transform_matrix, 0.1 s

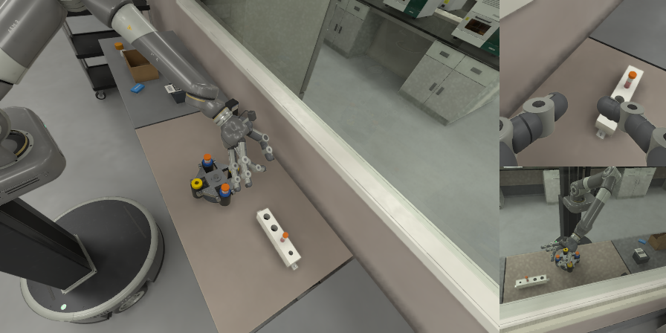R 616 -452 231, 24 -82 -53, -96 -29 1, 29, tips 0 -28 176, 30 124 157, 0 25 178, -30 124 157. Camera 226 -703 788, 48 38 -79, 72 -69 11
matrix: 0.162 -0.957 0.242 0.616 -0.500 -0.292 -0.815 -0.452 0.851 0.011 -0.526 0.231; gripper: 0.029; thumb: 0.000 -0.028 0.176; index: 0.030 0.124 0.157; middle: 0.000 0.025 0.178; ring: -0.030 0.124 0.157

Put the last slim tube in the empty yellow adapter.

matrix: 0.155 -0.956 0.247 0.612 -0.505 -0.292 -0.812 -0.503 0.849 0.001 -0.529 0.222; thumb: 0.000 -0.027 0.176; index: 0.030 0.125 0.157
